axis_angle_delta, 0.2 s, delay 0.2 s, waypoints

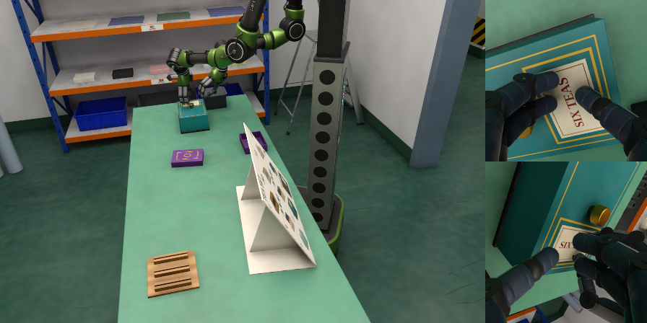R 472 44 122, 53 45 -72, 27 72 64, 12, tips 0 -15 145, 12 14 146, -12 14 146. L 550 79 98, 0 5 -100, 11 -99 -5, 14, tips 0 17 145, 12 -14 146, -12 -14 146. Base. Camera -297 1638 867, 29 -79 -54, -95 -32 -5

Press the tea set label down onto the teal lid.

right position: -2.5 -5.3 5.0; rotation: -0.26 -0.60 0.76 0.1; gripper: 1.2; thumb: 0.0 0.0 0.0; index: 0.0 0.0 0.0; middle: 0.0 0.0 0.0
left position: -1.2 -0.9 0.2; rotation: 0.72 0.62 0.31 0.5; gripper: 2.1; thumb: 0.0 0.7 0.3; index: 0.0 0.0 0.0; middle: 0.0 0.0 0.0
base: 0.0 0.0 0.0
